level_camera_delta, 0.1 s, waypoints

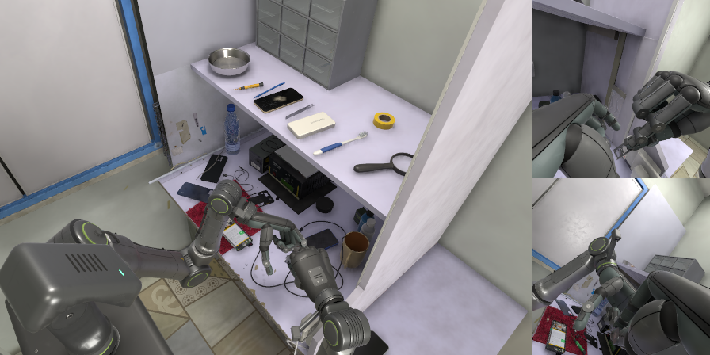R 91 836 497, -22 75 62, -30 -66 69, 0, tips 18 48 148, 20 61 149, 7 52 82, -12 49 73, -26 48 66. L 87 862 511, 30 66 -69, -93 5 -35, 62, tips 18 -1 148, 18 -109 149, 8 -52 88, -12 -48 79, -26 -46 71. Camera 1131, 2 72 69, 100 -3 0

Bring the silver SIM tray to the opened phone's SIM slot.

R500500500t502505499i501496498m500500499r500500499l501500501 L493502518501500501500t500500500i500500500m500500499r500500500l501500499
